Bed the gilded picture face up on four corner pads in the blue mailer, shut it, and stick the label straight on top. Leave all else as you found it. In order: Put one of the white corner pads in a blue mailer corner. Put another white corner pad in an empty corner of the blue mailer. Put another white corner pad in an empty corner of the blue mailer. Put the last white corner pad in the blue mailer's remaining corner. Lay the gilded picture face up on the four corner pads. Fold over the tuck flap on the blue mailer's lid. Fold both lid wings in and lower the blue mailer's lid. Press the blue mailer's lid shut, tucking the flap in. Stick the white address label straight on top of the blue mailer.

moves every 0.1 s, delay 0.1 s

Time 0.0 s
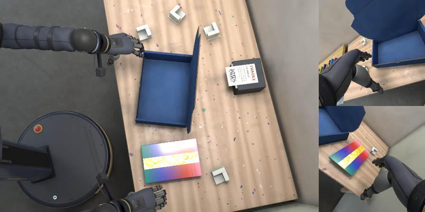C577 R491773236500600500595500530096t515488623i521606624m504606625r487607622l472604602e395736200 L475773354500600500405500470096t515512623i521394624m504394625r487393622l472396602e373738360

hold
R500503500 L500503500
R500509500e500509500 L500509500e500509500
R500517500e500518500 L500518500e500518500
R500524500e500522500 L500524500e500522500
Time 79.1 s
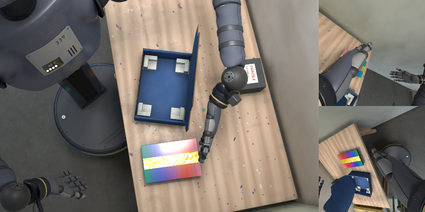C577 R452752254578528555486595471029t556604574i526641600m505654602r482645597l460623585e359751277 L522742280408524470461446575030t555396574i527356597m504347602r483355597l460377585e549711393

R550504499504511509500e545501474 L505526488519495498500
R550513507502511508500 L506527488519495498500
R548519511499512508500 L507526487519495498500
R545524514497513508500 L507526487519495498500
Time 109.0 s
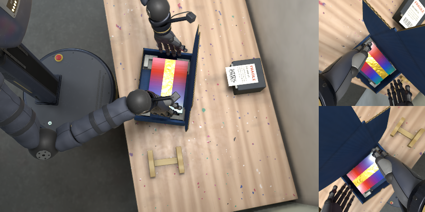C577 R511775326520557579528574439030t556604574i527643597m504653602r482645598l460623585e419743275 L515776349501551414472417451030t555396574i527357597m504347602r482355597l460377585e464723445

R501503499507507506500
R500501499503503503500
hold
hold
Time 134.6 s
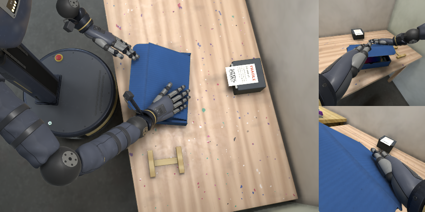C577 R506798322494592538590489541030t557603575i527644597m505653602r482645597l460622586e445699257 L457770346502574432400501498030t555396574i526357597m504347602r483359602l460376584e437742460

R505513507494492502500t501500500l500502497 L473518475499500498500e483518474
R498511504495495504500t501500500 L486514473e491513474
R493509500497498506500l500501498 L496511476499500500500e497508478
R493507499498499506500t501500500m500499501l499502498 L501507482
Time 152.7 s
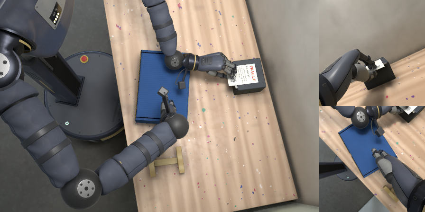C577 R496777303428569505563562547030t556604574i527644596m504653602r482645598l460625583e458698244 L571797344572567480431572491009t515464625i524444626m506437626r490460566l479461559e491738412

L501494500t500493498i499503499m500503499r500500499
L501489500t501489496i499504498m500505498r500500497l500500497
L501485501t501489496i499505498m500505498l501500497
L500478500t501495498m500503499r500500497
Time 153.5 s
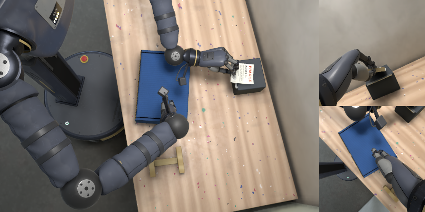C577 R496777303428569505563562547030t556604574i527644596m504653602r482645598l460625583e458697244 L570783344572567480431572491000t515457623i523447625m506442624r490460562l479460555e496733421

L457486495500503495500t501496499m500503499l500499498e494505514
L451495494500504494500t501495499r500499497l500499498e490510510
L449498494500505494500t501494498i499505498l500499498e488511507
L450499494500505494500e487511505
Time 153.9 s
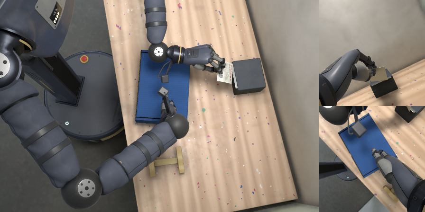C577 R496777304428569505563562547030t556604574i527644596m504653602r482645598l460625583e458698244 L554775343574563477434575494000t515457623i523447625m506442624r490460559l478459553e494735427

L450500494500505494500m500503499r500499499l500499499e487511502
L450500494500504495500e487512500
L450500494500504495500r500499499e486512499
L450501494500505494500r499499499e486512497
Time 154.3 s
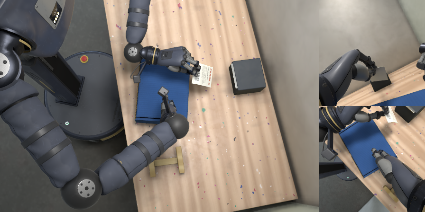C577 R496777303428569505563562547030t556604574i527644596m504653602r482645598l460625583e458697244 L533774340577557472440580498000t515457623i524447625m506443624r490459557l478458551e489739429

L450502494500505494500e485512495
L451504494500505495500e484513493
L455505495500504495500e484512492
L472504497
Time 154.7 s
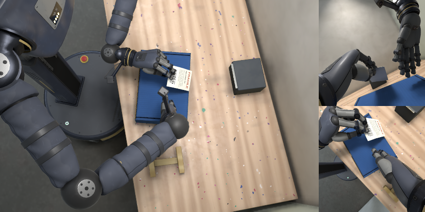C577 R496777303428569505563562547030t556604574i527644596m504653602r482645598l460625583e458697244 L511775338579550466447585503000t515457623i524447625m506443624r490458556l478458551e482745427

L490501499500501499500
hold
hold
hold
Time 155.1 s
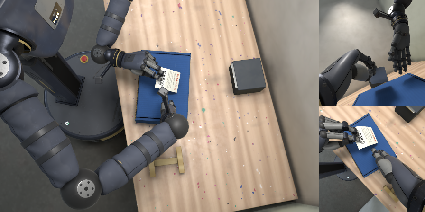C577 R496777303428569505563562547030t556604574i527644596m504653602r482645598l460625583e458697244 L504776337580548465450586504000t515457623i524447625m506443624r490458556l478458551e479747426

Lm499503498r500499500
R499500501 L500503499496498500500
R499500504 L499508499490495500500e480512494
R499499506501500500500 L498512500486493501500e470517492
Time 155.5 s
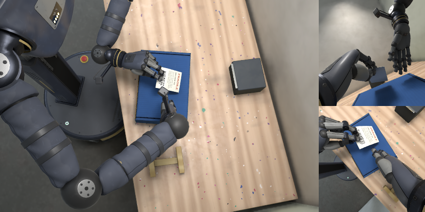C577 R496777304428569505563562547030t556604574i527644596m504653602r482645598l460625583e458697244 L504776337580547464450586501000t515457623i524447625m506443624r490458556l478458551e479747425

R498499506 L498513500485492501500e468516490
R498499509500501500500 L497513500488494500500t501495499e474512489
R500500516 L494514500494497500500e480508493
R502500524 L493514501e484506497
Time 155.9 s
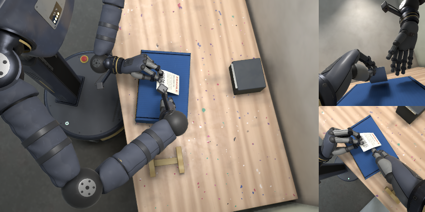C577 R496776307428569506563562547030t556604574i527644596m504653602r482645598l460625583e459698245 L503781336584541464450584479000t515457623i524447625m506443623r490457556l478458551e467753422

R503501532 L493512501t501497499e485505499
R502504535 L493512501t501498499i499504499m500502499e488504498
R500508536 L493512501
R498512529 L495511500
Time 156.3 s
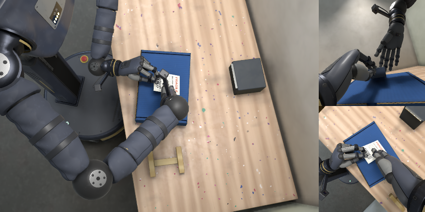C577 R497777319428569506563562546030t556604574i527644596m504653602r482645598l460625583e465700250 L500787337584541464450584478000t515458623i524448625m506443623r490457556l478458551e460756420

R497516520 L498509500i499503499
R497516511 L500506500
R497513504 L500503500
R497509501 L500502500
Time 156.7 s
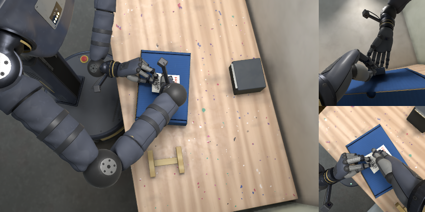C577 R496783328428569506563562546030t556604574i527644596m504654602r482645598l460625583e469704256 L499791337584541464450584478000t515458623i523448625m506443623r490457556l478458551e458756419

Rr500501499
Lt501496499
Rm498499501r499500500
Rr499499501
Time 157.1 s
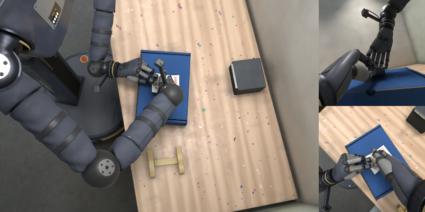C577 R496784329430572507566559546030t556604574i527644596m506654601r483646597l460625583e468705255 L499791337584541464450584478000t515459623i523448625m506443623r490457556l478458551e458756419

R500499496r499499501 L501499500
R503490490m497499501r499499500 L502498500
R507486477r499500499e497488491 L504496500
R507490460m499500500r500501499e489488484 L506494500
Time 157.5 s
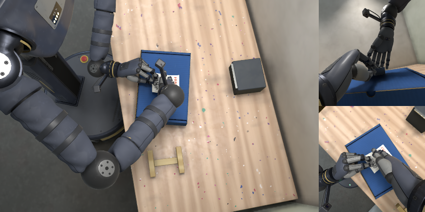C577 R496783327429570507565560546030t556604574i527644596m504653602r482644598l460625583e467704254 L499791337584541464450584478000t515458623i523448625m506443623r490457556l478458551e458756419

R505500452m501500500e484494483 L509493500
R504508456e485499487 L512492499
R503511468r500499501e491501493 L516490499
R502509484 L520489499
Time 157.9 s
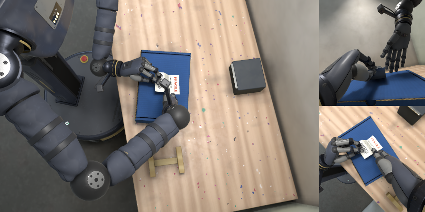C577 R498782309428569506564561546030t556604574i527644596m504653602r482646597l460625583e462701248 L503788337584541464450584478000t515458623i523448625m506443623r490457556l478458551e461755420

R501505495 L521483499
R499504499m499501499 L520473499
R499503500m498501499 L512470500
Rm497501499 L500475500
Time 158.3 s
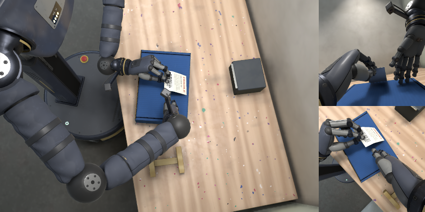C577 R499784305429570507564561547030t556604574i527644596m506652603r484645598l460625583e460701247 L511780336584541464450584478000t515458624i523448625m506443623r490457556l478458551e466753422

R498495500r498500499 L487487502500502500500
R494482501m496502498 L477498504500506500500e499500513
R494478502m499501499 L479504505500507500500
R496487502m501500500r500501500 L489502503
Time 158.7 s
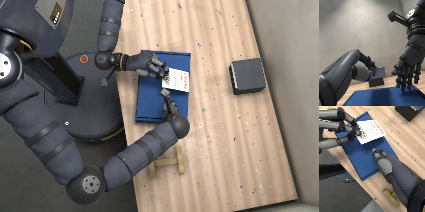C577 R498781305429570506564561547030t556604574i527644596m503654602r482644597l460625583e459700246 L507774337582541461448583480000t515458624i523448625m506443623r490457556l478458551e467753427

L497501501
Rr501500501
hold
R500500500r500501499 L500500500
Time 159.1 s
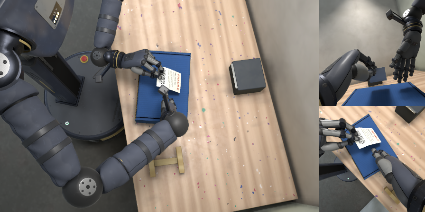C577 R497778305428569506564562546030t556604574i527644596m504654602r482646597l460625583e459698245 L504774337581541458448583482000t515458624i523448625m506443623r490457556l478458551e467753429

Rr500501498
R499499500 L499500501
R499499500
Rr500501498
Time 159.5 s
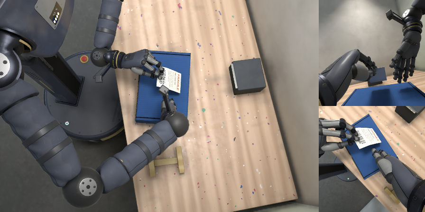C577 R497778305428569506564562546030t556604574i527644596m504654602r482645598l460625583e459698245 L504774338581541458448583482000t515458624i523448625m506443623r490457556l478458551e467753429

hold
hold
R498498502500499500500r500502497 L497514499500501500500
R497496504 L494527497501501500500
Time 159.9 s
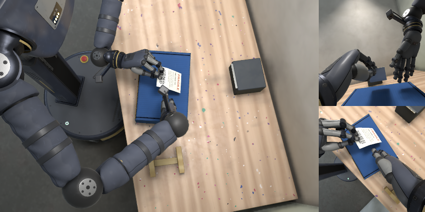C577 R496777305428569506563562546030t556604574i527644596m504654602r483643600l460625583e458698245 L504775337581541458448583482000t515458624i523448625m506443623r490457556l478458551e467753429

R499497511 L492526498i499504498
R501499520 L492518499
R502501529 L494512501
R502502534 L496508501
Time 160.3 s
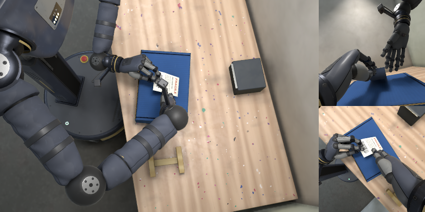C577 R496777311428569506563562547030t556604574i527644596m504654602r483642601l460625583e460698246 L501785337581541458448584483000t515458624i523448625m506443623r490457556l478458551e463755425

R501506536e518505518 L495509501
R499510534 L494511500
R498514524 L496510500
R497516515 L499508500
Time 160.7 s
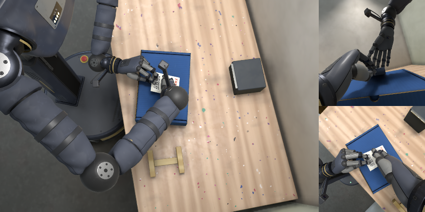C577 R497780326428569505563562547030t556604574i527644596m504654602r483642601l460625583e468701253 L499789337580541457448584483000t515458624i523448625m506443623r490457556l478458551e461755424

R497514507 L500505500
R497511502 L501502500
R497508500r499503497
Rr499503496
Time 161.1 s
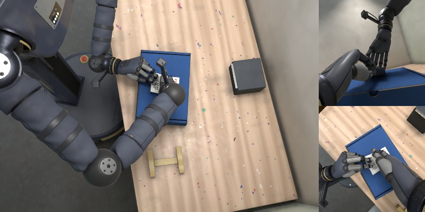C577 R496784329430571506565560547030t556604574i527644596m506654601r484642601l460625583e469704256 L499791337581541458448584483000t515459624i523448624m506443623r490457556l478458551e460756423

Rm498499501
Rm498499501r498502496
Rm498499501
Rm497499501r497502496
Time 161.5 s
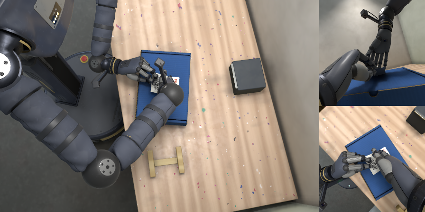C577 R496785329431572507566559547030t556604574i527644596m505654602r484644598l460625583e468705255 L499791337580541458448584483000t514459624i523448624m506444623r490457556l478458551e460756423

hold
Rr498503497 L501500500
Rr500500501
Rr501498503
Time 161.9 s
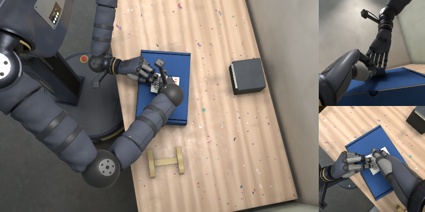C577 R496785329431572507566559547030t556604574i527644596m505653602r481647594l460625583e468705255 L499791337581542458448584483000t514459624i523448624m506444623r490457556l478458551e460756423

Rm497499501
Rm496499501r501499501
Rr501499502 Lt501498500i500502500m500501500
L502501500t499500500i500501500m500501500
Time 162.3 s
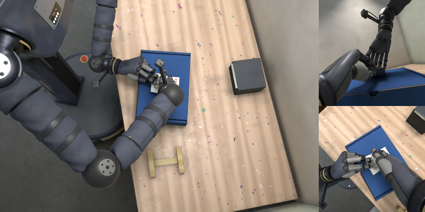C577 R496785329431572507566559547030t556604574i527644596m505653602r482645596l460625583e468705255 L499791337581541458448584483000t514459624i523448624m506444623r490457556l478458551e460756423

L503501500t500502500i500498500m500498500
Rr500499501 Lt500503500i500497500m500497500
L503500500t500504500i500495500m500496500
Li500497500m500498500
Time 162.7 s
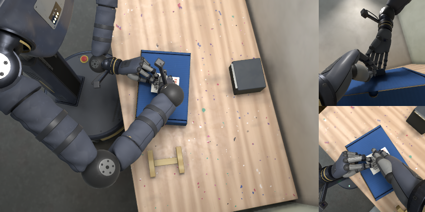C577 R496784329431572507566559547030t556604574i527644596m505653602r483645597l460625583e468705255 L499791337581541458448584483002t514461624i523446625m506441623r490457556l478458551e460756423

L502500500m500501500
Rr499500500 L502500500t501502500m500503500
L503500500m500503500
Rm496499501
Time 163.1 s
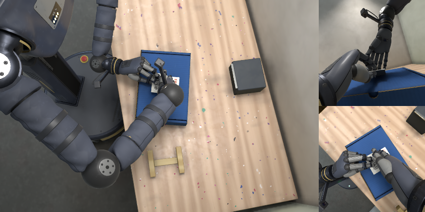C577 R496784329431572507566559547030t556604574i527644596m505653602r483645597l460625583e468705255 L500791337581541458448584483006t514464624i523444625m506442623r490457556l478458551e461755423

hold
L498501500t501500500
L496501500
L496500500
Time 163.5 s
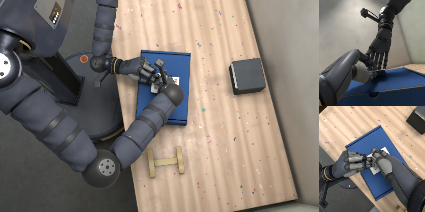C577 R496784329431572507566559547030t556604574i527644596m504653602r483645597l460625583e468705255 L500791337581541458448584483006t514464624i523444625m506443623r490457556l478458551e460755423

L497500500e502500499
L497500500t502500500
L497500500t502499500
L496500500t502498500
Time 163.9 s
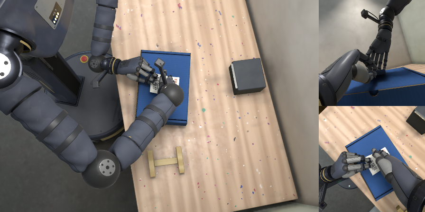C577 R496784329431572507565559548030t556604574i527644596m504653602r483645598l460625583e468705255 L498791337581541458448584483007t514465624i523444625m506443623r490457556l478458551e461756423

Rm496500501r499500500 L495500500
L495499500t502497499
L490499500
Rm496500499 L481499501t503496499
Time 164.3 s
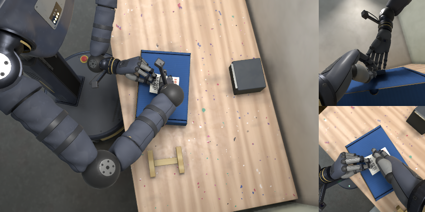C577 R496784329431572507565559548030t556604574i527644596m504653603r483645598l460625583e468705255 L497791337581541458448584483007t514465624i523444625m506443623r490457556l478458551e460756423

L479499501
Rr497500500 L487499501t503496499
Lt501501499i500497500m500499500r500501502l500501501
Rm496502497 L501501500t499504500m500498501l501502503
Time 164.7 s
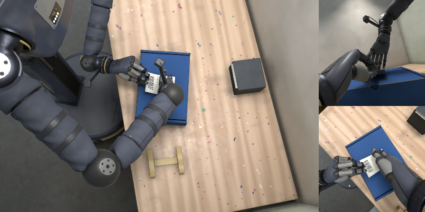C577 R496785329430571507565559548029t556604574i527644596m504652604r483645597l460625583e468705256 L491790338581541458448584483003t516461623i523444625m506443623r490457556l478458551e457757423

Lt499505501i500496501m500497502r500502506l501503504
Lr500501504l501501505
Rm496502496
Rr498499501 Lt500501500m501499500r500500502l500500503
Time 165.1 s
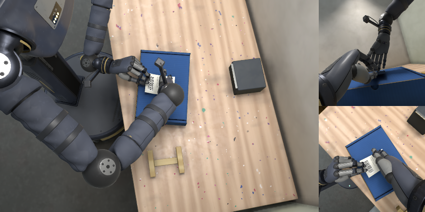C577 R496785329430571506565559548029t556604574i527644596m505652604r483645597l460625583e468705256 L491791338581541458448584483012t515466624i523440625m506440625r490459562l479461556e457757423

R498504498m495503495 L500499501t500503500i501497500m501496500r500500502
R495507497500500497500m495503495 L495491512500500503500t500512500i501489500m500488500r500500502l500500502
R491511496501500489500m496502495 L489481525500500507500t500520500i500484500m500482500r500500502
R484515496501501485500m496502494 L488477534500500508500t500521500i500481500m500481500r500500502
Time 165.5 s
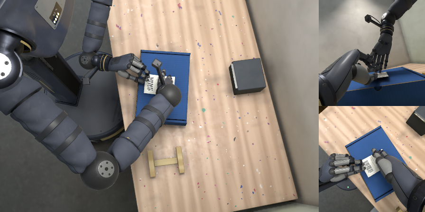C577 R495786329435575507568554549030t556604574i527644596m504653603r482645597l460625583e467705255 L490788341579544458445582483025t515473624i524433626m506433625r490459564l478461559e457756426

R477517497502501484500m496503494 L492477537501500508500i500486500m500486500l501500501e506489542
R472517498503500485500m498501496 L496478538501500508500r500500501e508486542
R469517499503500486500m500499500r500498503 L499478538500500508500e507483542
R461516501502500487500m502498503r500497504 L500479538500500508500e505481541
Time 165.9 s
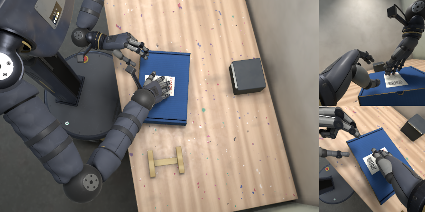C577 R487793328455589511580534550031t556604574i527644596m500656596r481647595l460625583e456707247 L486779357573555458435574484059t515490624i524417626m506416625r490459566l479461560e460752444

R453514502502500489500m503498505r500496504 L501479539500500508500i500499500e504478541
R454510502502500492500m503498505r500496504 L502480540501499507500e503475541
R461507502501500496500m503497505r501497504 L502482538501499507500e503473538
R476497501500500499500r501495505 L502488524500500505500e502482525
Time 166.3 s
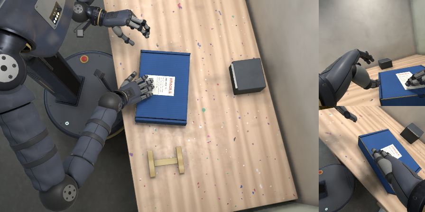C577 R470797330471595514584518551031t556604574i527644596m503655599r481646595l460625583e440714241 L487770374566563459427566485061t515491624i524416626m506416625r490459566l479461560e462742463

R490485498m502498503r501495506 Le500493509
R496474488m500499502r501497503
R493468476m499500500r500502498
R489471467 L499500500
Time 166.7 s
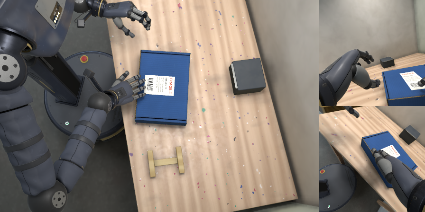C577 R465790326471595513584518551030t556604574i527644596m505653602r482642600l460625583e434711238 L487768378563565459424564485061t515491624i524416626m506416625r490459566l479461560e462737469

R488476462
R488482458r500501499
R490485459
R494491473
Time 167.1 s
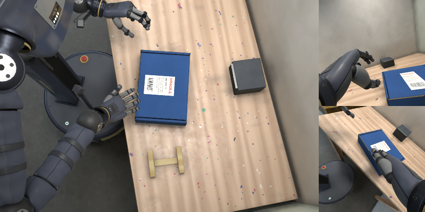C577 R460780310471595514584518551030t556604574i527644596m504653602r482645598l460625583e419695229 L487768378564565459425564485061t515491624i524416626m506416625r490459566l479461560e462737469

R498497490500500500500
hold
hold
hold
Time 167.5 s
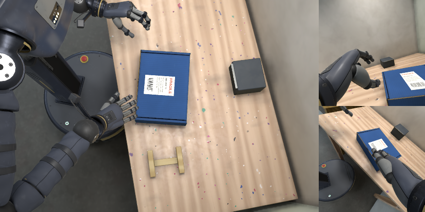C577 R459778305471595514584518551030t556604574i527644596m504653602r482645598l460625583e412689228 L487768378564565459425564485061t515491624i524416626m506416625r490459566l479461560e462738469

hold
R500501499
hold
hold
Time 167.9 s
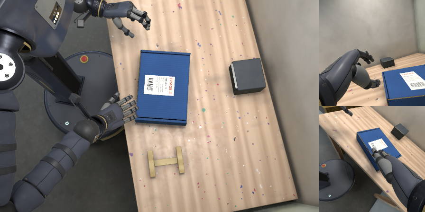C577 R459779305471595514584518551030t556604574i527644596m504653602r482645598l460625583e413689228 L487768378564565459425564485061t515491624i524416626m506416625r490459566l479461560e462738469

hold
hold
hold
hold
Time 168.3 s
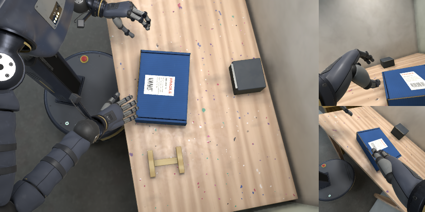C577 R459779305471595514584518551030t556604574i527644596m504653602r482645598l460625583e413690228 L487768378564565459425564485061t515491624i524416626m506416625r490459566l479461560e462738469

hold
hold
hold
hold
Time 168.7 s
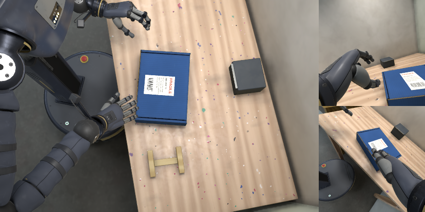C577 R459779305471595514584518551030t556604574i527644596m504653602r482645598l460625583e413690228 L487768378564565459425564485061t515491624i524416626m506416625r490459566l479461560e462738469

done
